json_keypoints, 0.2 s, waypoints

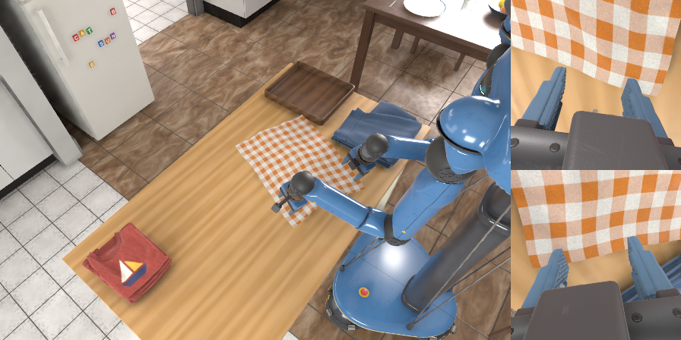R 354 6 55, 28 -10 -95, 90 -31 30, 67. L 463 281 57, 29 -11 -95, -88 35 -31, 63. Base. Camera 94 892 1213, 38 -46 -80, -79 -62 -2
{"right": {"points": [320.2, 17.8, 169.4, 314.6, 19.6, 41.8, 393.2, -7.8, 67.8]}, "left": {"points": [428.1, 294.4, 171.0, 425.8, 295.5, 44.0, 499.3, 266.0, 69.7]}, "base": [0.0, 0.0, 0.000]}

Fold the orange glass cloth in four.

{"right": {"points": [351.5, 0.9, 178.0, 342.0, 4.9, 51.4, 417.3, -23.5, 72.2]}, "left": {"points": [462.5, 281.1, 179.9, 454.9, 283.8, 53.4, 527.9, 253.9, 74.8]}, "base": [0.1, -0.2, 0.000]}
